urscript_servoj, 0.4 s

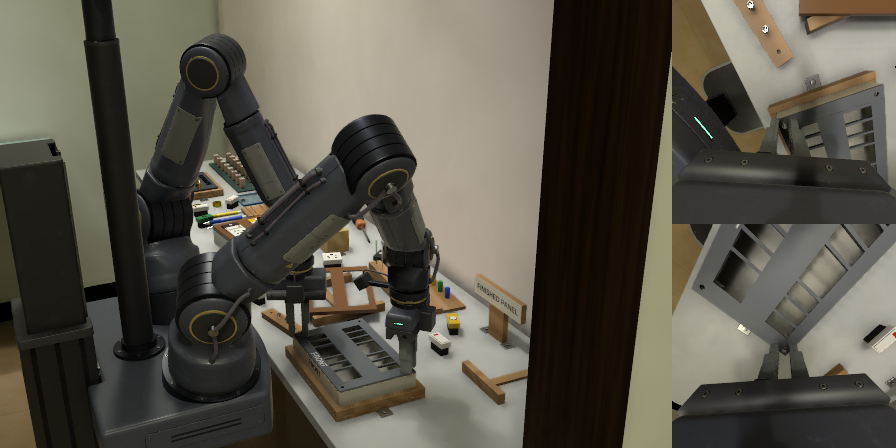R joints 17 37 26 116 -54 46 -86, 404 -185 825, 0 0 -100, 71 70 -1, 14. L joints -65 46 -30 129 15 24 91, 275 20 824, 0 0 -100, 90 -43 0, 14. Torso joints 485. Base. Camera -200 -1285 1576, 37 86 -36, 92 -40 -2
servoj([0.2959, 0.6513, 0.4464, 2.0299, -0.9454, 0.7976, -1.4969]) # right
rq_move(222) # right
servoj([-1.1420, 0.7970, -0.5281, 2.2516, 0.2580, 0.4185, 1.5894]) # left
rq_move(222) # left
set_torso([0.485])
set_base([0.000, 0.000, 0.0000])

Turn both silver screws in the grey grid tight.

servoj([0.4514, 0.7058, 0.6425, 2.0348, -1.0697, 0.8866, -2.3917]) # right
servoj([-1.3092, 0.8879, -0.7303, 2.2524, 0.6376, 0.4893, 2.2179]) # left
set_base([0.000, 0.000, 0.0001])
